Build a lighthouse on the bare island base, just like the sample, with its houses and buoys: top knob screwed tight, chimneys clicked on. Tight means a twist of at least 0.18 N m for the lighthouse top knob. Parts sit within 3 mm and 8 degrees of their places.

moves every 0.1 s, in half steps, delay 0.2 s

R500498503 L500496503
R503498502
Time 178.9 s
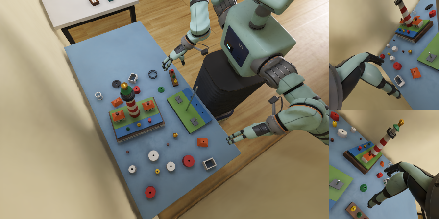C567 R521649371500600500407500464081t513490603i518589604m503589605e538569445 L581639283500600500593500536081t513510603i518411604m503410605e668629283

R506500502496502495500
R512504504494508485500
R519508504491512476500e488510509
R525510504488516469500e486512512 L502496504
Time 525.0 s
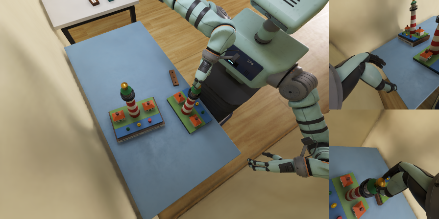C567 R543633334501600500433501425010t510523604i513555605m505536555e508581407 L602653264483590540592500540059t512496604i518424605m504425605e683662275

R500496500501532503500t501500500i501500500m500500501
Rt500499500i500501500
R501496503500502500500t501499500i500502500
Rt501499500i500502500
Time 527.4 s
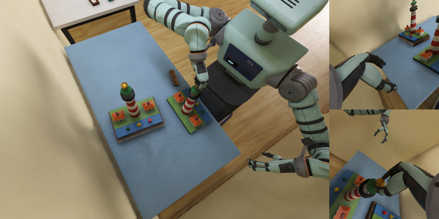C567 R543633334500600500523500403012t513522604i513556605m505536562e496606415 L602653264482590540592500540059t512496604i518424605m504425605e683662275

R502496501500584500500t503518495i502483495m500500497
R502496501499586502500
R501496503499586502500m500500497
R502496501500586500500t506519494
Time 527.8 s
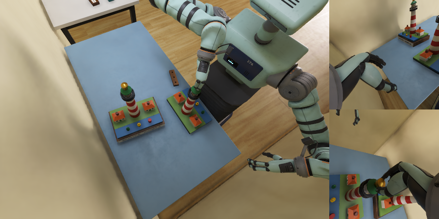C567 R543633334500600500462500407011t510522604i514555605m505536558e501592413 L602653264482590540592500540059t512496604i518424605m504425605e683662275

R502498501500584500500e565430448
R502498501501580503500m500500498
R502496501501560503500t503509498i501492498m500500499
R502496501500530500500t500499500i500499500m500500501
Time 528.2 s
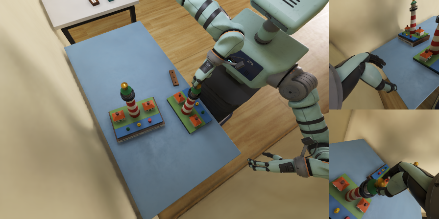C567 R543633334501600500414500448011t510522604i513554605m505536556e514576404 L602653264482590540592500540059t512496604i518424605m504425605e683662275

Ri500501500
Rt502498500i500501500m500500501
Rt502499500i500502500
Rt501498500i500503500
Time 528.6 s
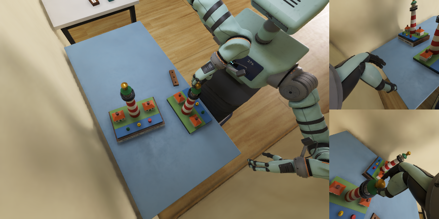C567 R543633334500600500406500467014t508520604i513556605m505536556e522569399 L602653264482590540592500540059t512496604i518424605m504425605e683662275

Rt502496500i500505500m500500502
Ri500505500m500500504
Rt503498500m500500505
R499498504500480500500
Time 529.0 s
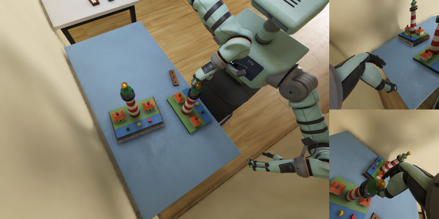C567 R543633333500600500406500467018t510517604i513560605m505536557e522569399 L602653264482590540592500540059t512496604i518424605m504425605e683662275

R501498503500444500500m500501502
R499498504500418500500t501506500i500494500m500501502
R498498506498410499500t500512500i500489500e418590548
R498498503498432499500i500489500
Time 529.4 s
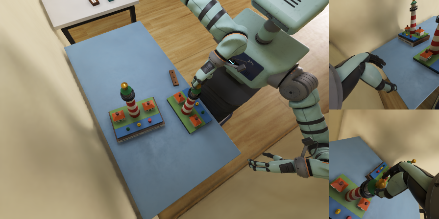C567 R543633333500600501419500442021t512516604i513562605m505536561e516573402 L603653264482590540592500540059t512496604i518424605m504425605e683662275

R499498502499470502500t500501500i500498499
R502498501500512500500t500507497i501493497m500500498
R502498501501554498500t500515495i502486495m500500497
R502498501500578500500t501518494i503484494
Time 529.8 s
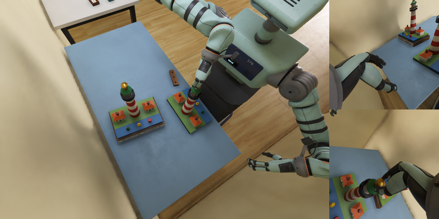C567 R543633334499600500445500416013t514521605i513556606m505537563e505586409 L602653264482590540592500540059t512496604i518424605m504425605e683662275

R502496501499586502500t502519494i502483494m500500497
R501496503499570502500t503509498i500492498m500500499
R501496503499536502500t503499500i499500500m500500501
Rt504498500i500501500
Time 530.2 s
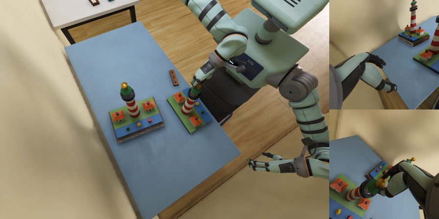C567 R543633333500600500407500462011t508522604i513555605m505537559e520570400 L603653264482590540592500540059t512496604i518424605m504425605e683662275

R499496504500502500500t504498500i500502500
Rt502498500i500502500m500500501
Rt501498500i500503500
Rt501497500i500503500
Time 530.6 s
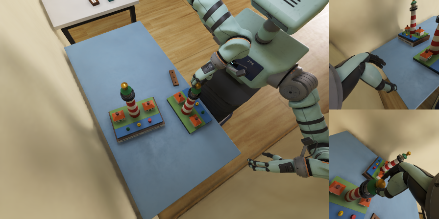C567 R543633334500600500406500467015t511519604i513557605m505537560e522569399 L602653264482590540592500540059t512496604i518424605m504425605e683661275

Rt501498500i500504500m500500501
R499498504500490500500
R499498504500464500500e457536516
R501498503500440500500i500501500
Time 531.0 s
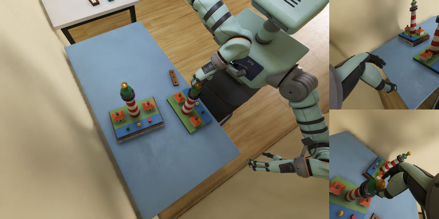C567 R543633334500600500407500464020t512517604i513561605m505537561e521569400 L602653264482590540592500540059t512496604i518424605m504425605e683662275

R499498504500428500500t500499501m500500501
R499496504498426499500t500504501i499497500
R501496503498428499500t501510500i500491500
R501498503500442500500t500512500i500489500
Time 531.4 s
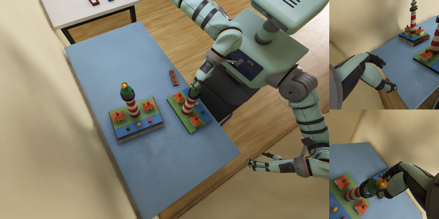C567 R543633334499600500431500427021t512516604i513562605m505537562e511579405 L602653264482590540592500540059t512496604i518424605m504425605e683662275

R501498503500472500500t500502500i500499500
R499498502498504499500t500507498i501495498m500500498
R499500502498536499500t500514495i502488495m500500497
R502498501501558498500t501518494i503485495
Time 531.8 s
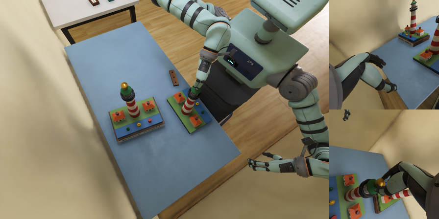C567 R543633334499600500457499410013t513521605i513557606m505537562e502590411 L602653264482590540592500540059t512496604i518424605m504425605e683662275

R502498501500570500500i502486495m500500497
R501496503500572500500t504519494i502484495
R501496503500570500500m500500497
R501496503499558502500t505512497i500491497m500500499
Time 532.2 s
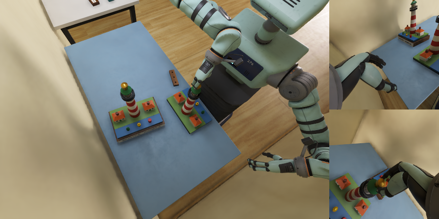C567 R543633334500600500423500437011t508523604i514555604m506537559e510579405 L602653264482590540592500540059t512496604i518424605m504425605e683662275

R501496503501534503500t502502500i500499500m500500501
Rt502499500i500501500e508496488
R501498503500502500500t503498500i500502500
R501498503t503498500i500502500
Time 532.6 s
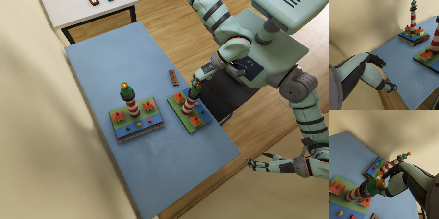C567 R543633334499600500406499466012t506522604i514555605m506537558e521569399 L602653264482590540592500540059t512496604i518424605m504425605e683662275

Rt502498500i500503500
Rt501497500
Rt500498500i500501500
R499496504500492500500t502497500i500502500m500500502
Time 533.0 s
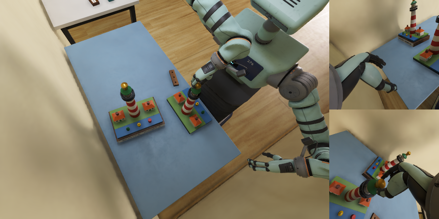C567 R543633334500600500406500467016t509519604i514558605m505537559e521569399 L602653264482590540592500540059t512496604i518424605m504425605e683662275

R499498504500464500500i499502500m500500503
R501498503500440500500t503499501i499503501
R498498503498428499500m500500502
R499498504498422499500i499501500
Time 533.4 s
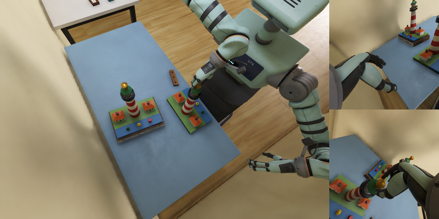C567 R543633334499600500414500450020t510516604i514560605m505537561e518572401 L603653264482590540592500540059t512496604i518424605m504425605e683662275

R499498504500420500500t501500500
R501498503500422500500t501505500i499495500e447586534
R502498501499426497500t501510500i500490500
R499498502499438497500t501512500i501489500
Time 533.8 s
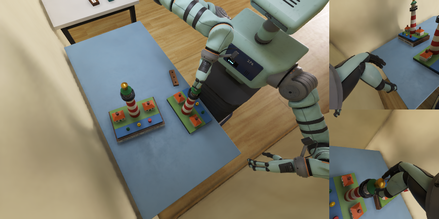C567 R543633334499600500456500410020t512516605i513562605m505537562e504587409 L602653264482590540592500540059t512496604i518424605m504425605e683662275

R501496503498466499500t501506499i501495499
R501498503500496500500t500516495i502487495m500500498
R499498502500522500500t501526489i504476489m500500497
R499498502500540500500t502529487i505473487
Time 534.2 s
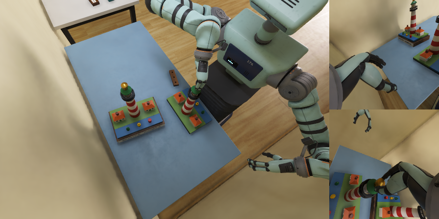C567 R543633334500600500490500400012t514522605i513556606m506537562e498599414 L602653264482590540592500540059t512496604i518424605m504425605e683662275

R499496504500554500500t502531487i504472487m500500497
R499496504500562500500
R498496506500570500500t505530487m500500497
R498496506500574500500t508530487
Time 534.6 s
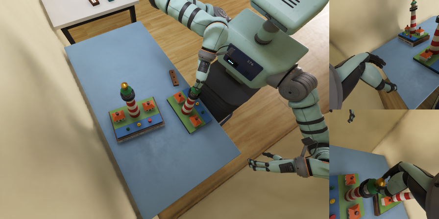C567 R543633334500600500458500409010t510523604i514554605m506537558e501592412 L602653264482590540592500540059t512496604i518424605m504425605e683662275

R498496506500570500500
R497496508499564502500t513530487i502473487m500500498
R499496509499556502500
R500496507500544500500
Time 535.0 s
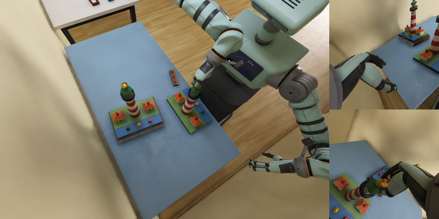C567 R543633334500600500415500447009t506524604i516553605m506537556e515575403 L603653263482590540592500540059t512496604i518424605m504425605e683662275

R500496507500524500500t514531487m500500498
hold
Rt514530486i504474488m500501498
hold
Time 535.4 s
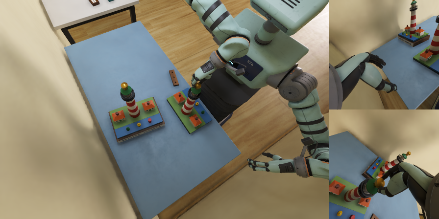C567 R542633334500600499406499466009t507524604i514553605m506537554e520570400 L602653264482590540592500540059t512496604i518424605m504425605e683661275

Rt509521493i503483494
R502496497t501505499i501496499m500499501
R503496495501502498500t499499500i501501500m500499501
Rt499498500i500501500
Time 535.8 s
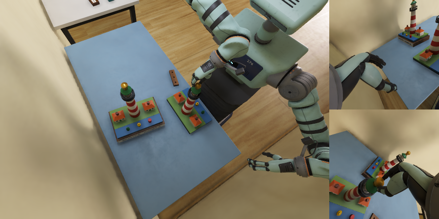C567 R542633335499600499406499466009t509524604i514553605m506538552e521570400 L602653264482590540592500540059t512496604i518424605m504425605e683662275

Rt501498500i500501500
R503498499500500500500t501498500i500501500
Rt503493500i500507500m500500502
Rt505492500i500510500m500500505
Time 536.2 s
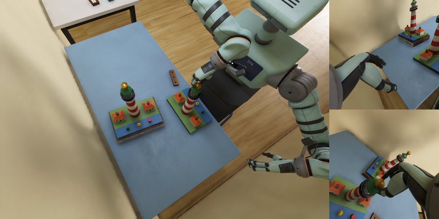C567 R543633334500600500406500467013t507521604i513556605m506537553e521570399 L602653264482590540592500540059t512496604i518424605m504425605e683662275

Rt504495500i499507500m500499506
Ri499502500m500499506
Rt501501500m500500504
R501496503500490500500i500500501m500501503
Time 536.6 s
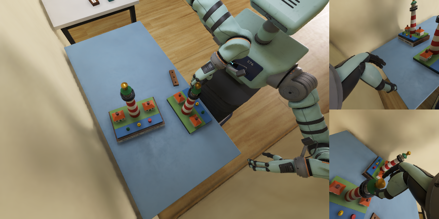C567 R543633334500600500406500467024t512514604i513565605m506536559e521570399 L602653264482590540592500540059t512496604i518424605m504425605e683662275

R501496503500460500500t501506500i501496500e455538515
R501498503500430500500t500501500i500499500
R498498503498416499500
R499498504498412499500t500502500i500496500
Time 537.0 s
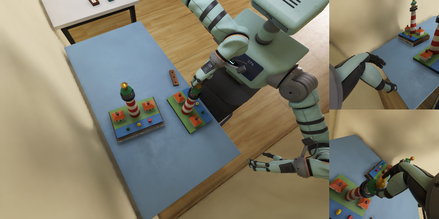C567 R543633334500600500419500441020t513517604i513562605m506537562e513577403 L603653264482590540592500540059t512496604i518424605m504425605e683662275

R501498503500414500500t500509500i500490500
R501498503500428500500t500511500i500488500
R499498502498460499500t500510500i500494500
R501498503498494499500t500506499i501492498
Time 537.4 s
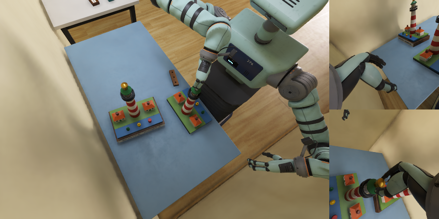C567 R543633334499600500463500407014t513521604i513557606m506537562e502590410 L602653264482590540592500540059t512496604i518424605m504425605e683662275

R501498503500524500500t501517494i504481493m500500498
R499498502500546500500t502527488i506471486m500500497
R499498504500562500500t503529487i505470485
R501498506500570500500t504531487i505470486m500500497
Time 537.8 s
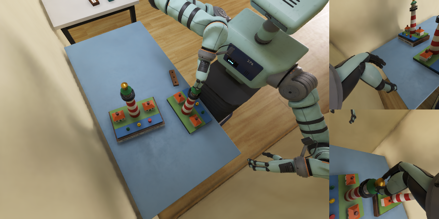C567 R542633334500600500461500408011t513522605i514555606m506537561e501593412 L602653264482590540592500540059t512496604i518424605m504425605e683662275

R500496507500574500500i505471486
R499496509500574500500t510530488m500500497
R499496509499564502500t513530488e555450463
R502496508499550502500
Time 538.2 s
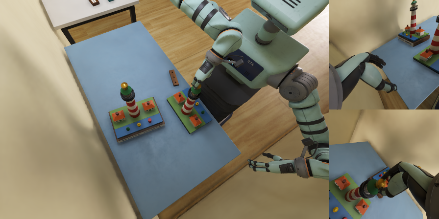C567 R542633334500600500416500445008t504524603i514553605m506537557e514575403 L602653263482590540592500540059t512496604i518424605m504425605e683662275

R504496505500526500500t515528488m500500498
R504496501502508501500
hold
Rm500500498
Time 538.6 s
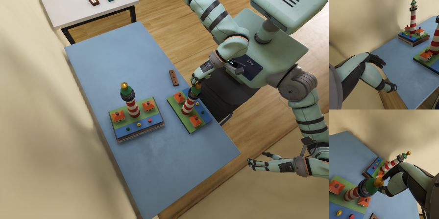C567 R542633335500600500406500465005t506527603i513552605m506537555e519571400 L602653264483590540592500540059t512496604i518424605m504425605e683662275

R502498501
hold
Rt514526488i505474487m500501499
hold
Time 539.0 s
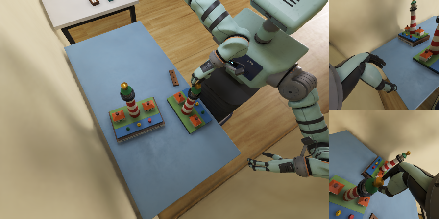C567 R542634336499600500406499465005t508527603i513551605m506537553e520570400 L602653264482590540592500540059t512496604i518424605m504425605e683662275

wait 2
Rt508517494i503483493
Rt502504499i501496499
Rt500499500i500501500
Rt501499500i500501500
Rt502499500i500501500
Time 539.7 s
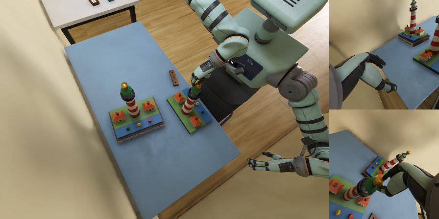C567 R542634336499600500406499466006t509526603i513551605m506538553e520571400 L602653264482590540592500540059t512496604i518424605m504425605e683662275

Rt502499500i500501500
Rt503494500i500506500m500500502
R502496501t505490501i500511500m500499505
Rt506490501
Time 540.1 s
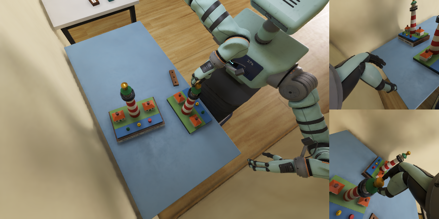C567 R542634335499600500406499466011t507523603i513554605m506538553e520570400 L602653264482590540592500540059t512496604i518424605m504425605e683662275

Rt503495501i500505500m499500505
Rt501500500m499500505
Ri500499500m500499504
hold
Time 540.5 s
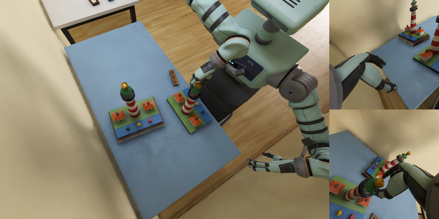C567 R542633335499600500406500466025t513513604i513564605m506537558e520570400 L602653264482590540592500540059t512496604i518424605m504425605e683662275

Rm500500501
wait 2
R502496501498468499500t500501500i500499500
R506496499498436499500t500505500i500495500
R502498501500422500500t500501500i500499500
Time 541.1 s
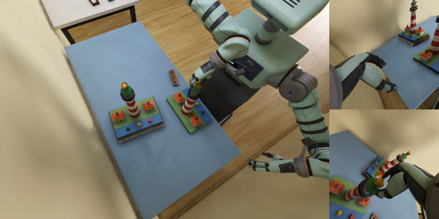C567 R542633335499600500406500466023t513515604i513564605m505537562e520570400 L602653264482590540592500540059t512496604i518424605m504425605e683662275

R500498500500416500500t500505499i500495499
R502498501500418500500t500501500i500498500
R502496501498428499500t500506500i500492500e451580532
R502496501498456499500t500510501i501490501
